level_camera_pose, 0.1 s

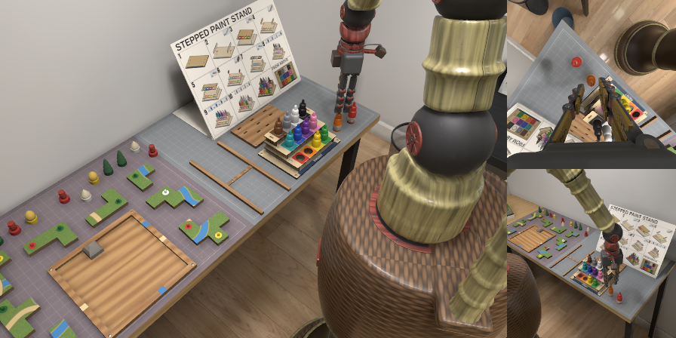R 258 814 1058, 0 100 -1, 5 -1 -100, 32. Base. Camera 1722, 0 72 69, 100 0 0
R565704515500600499505499400032 B500500500

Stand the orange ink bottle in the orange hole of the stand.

hold
